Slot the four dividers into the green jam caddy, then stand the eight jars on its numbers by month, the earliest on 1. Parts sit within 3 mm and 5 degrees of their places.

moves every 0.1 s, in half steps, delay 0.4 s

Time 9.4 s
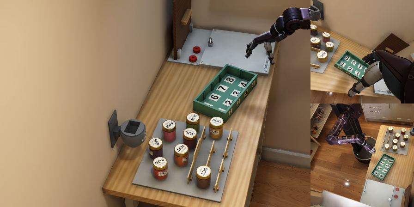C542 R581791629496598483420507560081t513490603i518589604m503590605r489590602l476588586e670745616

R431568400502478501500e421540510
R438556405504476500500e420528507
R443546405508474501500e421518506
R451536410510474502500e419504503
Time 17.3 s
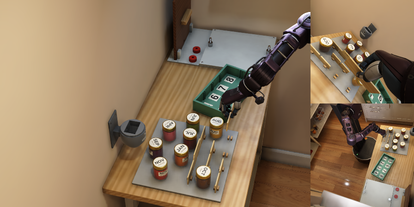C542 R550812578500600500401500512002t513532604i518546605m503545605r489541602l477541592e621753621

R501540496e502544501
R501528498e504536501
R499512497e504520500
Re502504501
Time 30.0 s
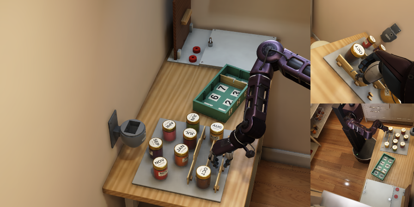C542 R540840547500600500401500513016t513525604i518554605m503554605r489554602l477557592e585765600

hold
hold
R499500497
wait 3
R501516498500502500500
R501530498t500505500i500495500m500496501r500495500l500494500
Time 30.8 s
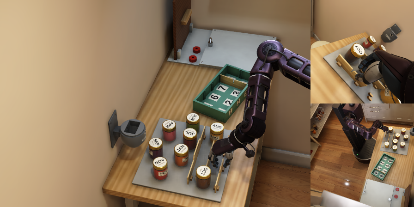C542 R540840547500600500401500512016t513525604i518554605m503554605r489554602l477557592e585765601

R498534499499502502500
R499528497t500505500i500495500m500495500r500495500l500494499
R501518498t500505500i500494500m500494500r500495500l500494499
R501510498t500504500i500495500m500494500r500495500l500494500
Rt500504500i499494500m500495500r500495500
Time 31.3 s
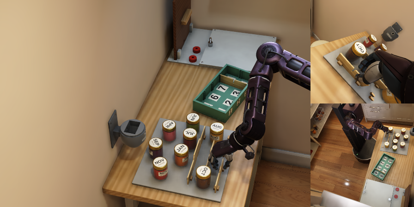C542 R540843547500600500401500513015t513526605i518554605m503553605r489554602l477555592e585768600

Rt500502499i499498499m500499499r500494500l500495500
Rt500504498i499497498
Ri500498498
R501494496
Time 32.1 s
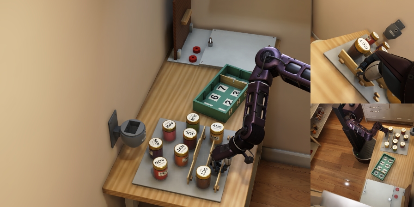C542 R540847547500600500401500514001t513532604i517547605m503545605r489542602l476542592e585772600

R501472496e501474498
R501480498
hold
R501496498
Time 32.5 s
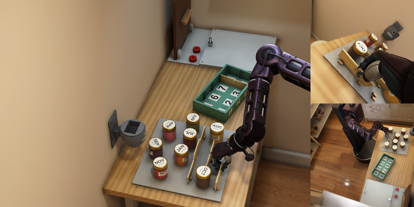C542 R540843547500600500401500514001t513532604i518547605m503545605r489542602l477542592e585768601

hold
hold
hold
R506482507
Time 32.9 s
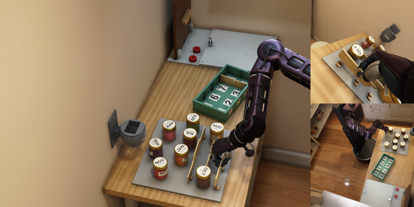C542 R540839547500600500401500513001t513532604i518547605m503545605r489542602l477542592e585765601

R514466520
R529462546
R545468571
R553478589e604478564
R553484596
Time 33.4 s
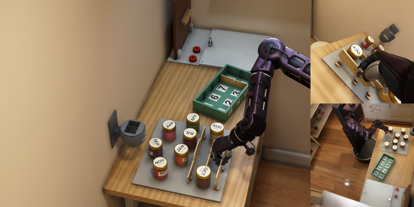C542 R540837548500600500401500514001t513532604i518547605m503545605r489542602l477542592e586764601

R543488598e622504552
R532488598503502499500e619520542
R523490590500514500500e599528528
R514492579500528500500
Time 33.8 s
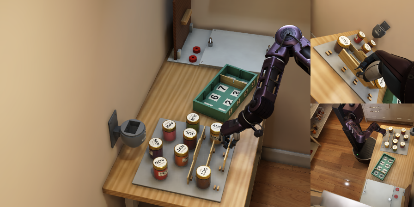C542 R549831564499600499401499514001t513532604i518547605m503545605r489542602l477542592e602759612

R510494568500536500500
R508492563500540500500
R505492558500540500500
R504492555500540500500
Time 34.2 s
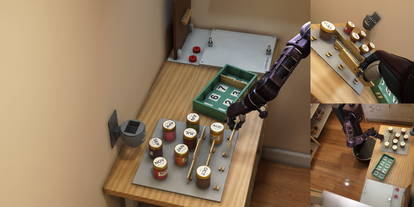C542 R556829583499600499402499520001t513532604i518547605m503545605r489542602l477542592e625761621

R505494553499540502500
R503494553499540502500
R504494551500540500500e503494499
R502494550500540500500
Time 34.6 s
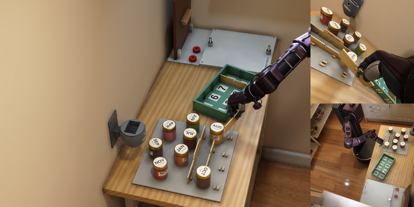C542 R557827596499600499411500545001t513532604i518547605m503545605r489542602l477542592e633763622

R501494548500538500500
R501494548500538500500e494494500
R501494548500538500500e492490499
R501494548501540503500e490490498
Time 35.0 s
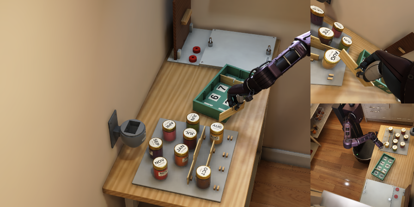C542 R558827607498600498427500569001t513532604i518547605m503545605r489542602l477542592e634763622

R501494548499540502500
R503494548500540500500
R501494548500538500500
R501494548500538500500
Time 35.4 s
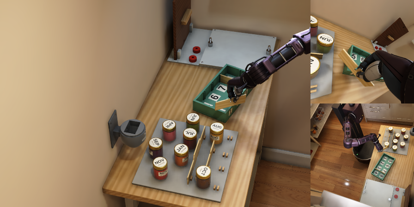C542 R559825618497600498449500586001t513532604i518547605m503545605r489542602l477542592e633761622

R500494549500540500500e478488496
R502494550499540502500e479480494
R501494552501538503500e477482493
R502496555500538500500e472490494
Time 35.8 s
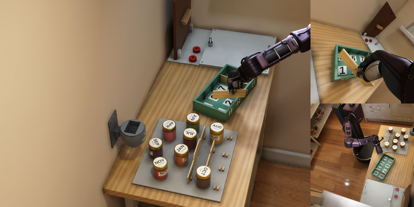C542 R559824628496600499475500597001t513532604i518547605m503545605r489542602l477542592e631761621

R502500556500540500500
R502506556500540500500
R502516556499540502500
R500526554499536502500
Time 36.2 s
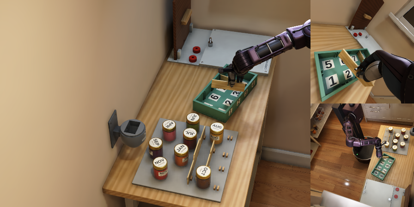C542 R559824639495600499502501600001t513532604i518547605m503545605r489542602l477542592e626758620

R501536537502528501500
R501538515502516501500
R501528503502508501500
R503514499
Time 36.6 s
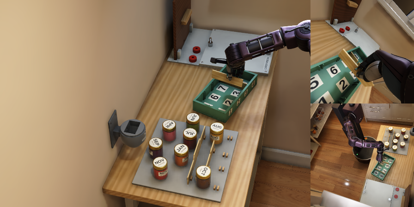C542 R560826651494600499530502595001t513532604i518547605m503545605r489542602l477542592e620759619

hold
hold
hold
R501504498500498500500
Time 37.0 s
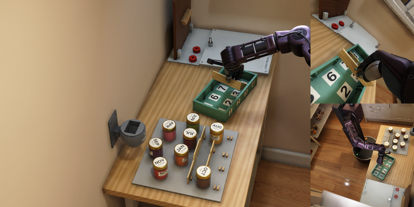C542 R559833655494600501541502591001t513532604i518547605m503545605r489542602l477542592e615764618

R501510498500496500500
R501514496
R501512496501500503500
R504508495501500503500
R507504494500500500500
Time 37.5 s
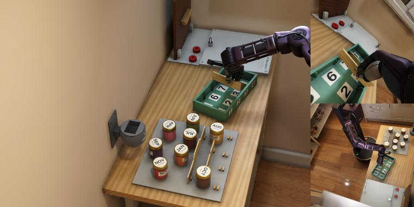C542 R560834655494600501540502592001t513532604i518547605m503545605r489542602l477542592e615764618

R503504497494500493500
R498508499492500488500
R496508500494500489500
R496506499t499503500i500498500r501498499
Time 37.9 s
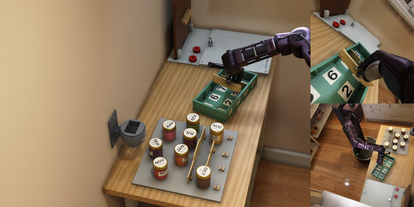C542 R560836655493600501539502592001t513532604i518547605m503545605r489542602l477542592e615766619

R501504498499500497500
hold
hold
hold
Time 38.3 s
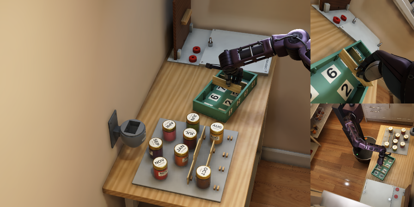C542 R560838655500600496539503592001t513532604i518547605m503545605r489542602l477542592e612767618

R501502496e496496499
R501508496
R501516498
R501522498
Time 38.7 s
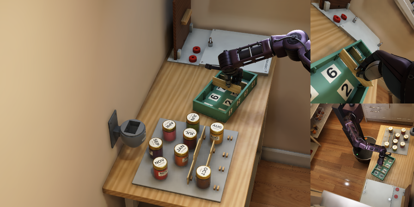C542 R560839655500600496539504592002t513532605i518547606m503545605r490541602l477542592e611768617

R501524498r500499500
R501522496
R501520496
R501516496
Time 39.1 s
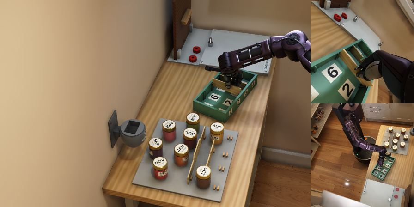C542 R560841655500600496539504592002t513532605i518547606m503545605r490541602l477542592e610768617

R501512498
R501506498
hold
hold
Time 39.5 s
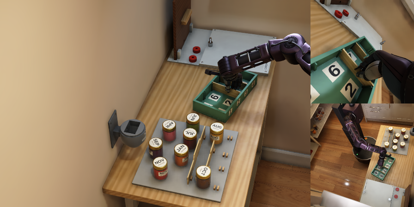C542 R560846655500600496539504592002t513532605i518547606m503545605r489541603l477542592e609771617

Rt500502499i500499499
R501496496t499500500i500500501r500500501
R501476496t500498500i500502500m500502500r500502500l500502500
R500454494500498500500t500496500i500504500m500505500r500504500l499504500
R495438479502488501500t500492499i500509499m500508500r500515501l500512500
R489438457502476501500t500494499i500508499r500511500l500510500e525458508
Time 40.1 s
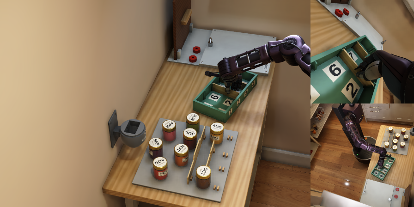C542 R560847655500600496539504592002t513532605i518547606m503545605r490541603l477542592e609772616

R485454438500468500500t500496500i500505498r500508499l500507500e522458504
R481472428500462500500t500499500l501505500
R480484426499460502500i500500499
R479490427499460502500i500499500
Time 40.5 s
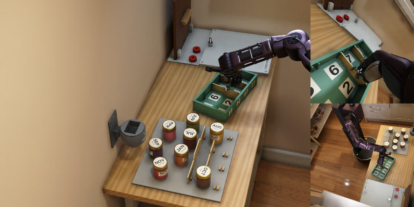C542 R559838653500600497534503594012t513526605i518552607m503551605r489550604l476550592e612768617

R480492430500460500500
R481494433500460500500
R483494433500460500500
R484494436499460502500e503488499
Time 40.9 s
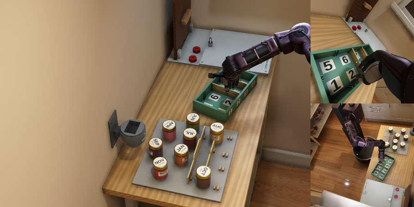C542 R555833639500600497508503600017t513524604i518555605m503553605r489555602l477556592e615761618

R483494438499460502500
R483496438500460500500
R482496437500460500500
R482494437500460500500
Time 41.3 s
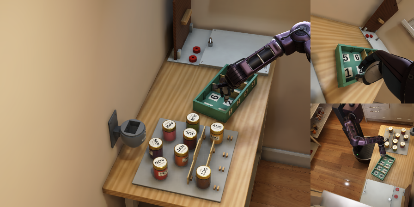C542 R551832625501600498480503598017t513524604i518554606m503553605r489555602l477556592e616760618

R483494438499460502500
R483494438501460503500e490490494
R485496438502460501500
R483494438500460500500
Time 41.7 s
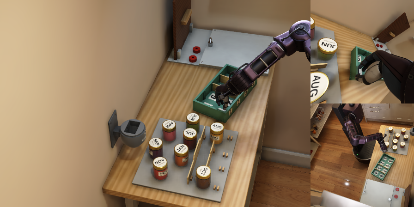C542 R547831613501600498453502588017t513524604i518554606m503553605r489555602l477556592e615758618

R482494437500460500500
R482494435499460502500e488514498
R484496431499460502500e484518496
R482498431499460502500e483510495
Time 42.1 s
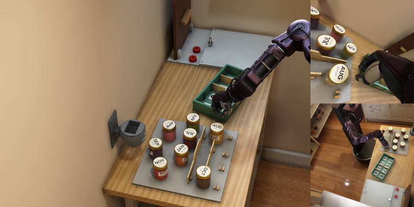C542 R544830601501600499430501571017t513524604i518554606m503553605r489555602l477556592e613757617

R481500428500460500500e471498487
R479506427500460500500
R479518427500460500500
R481532433499462502500
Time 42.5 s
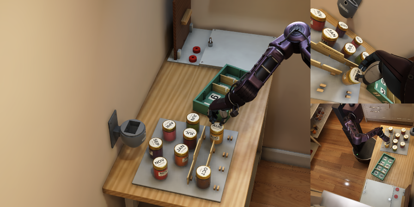C542 R540829588501600500413501549017t513524604i518554606m503553605r489555602l477556592e610758616

R490542455499474502500
R496542477500486500500
R500530494
R501516498
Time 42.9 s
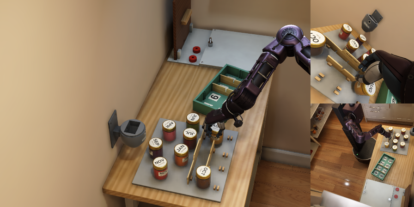C542 R536832573501600500402501522017t513524604i518554606m503553605r489555602l477556592e603759613

hold
hold
hold
R501512498501500503500
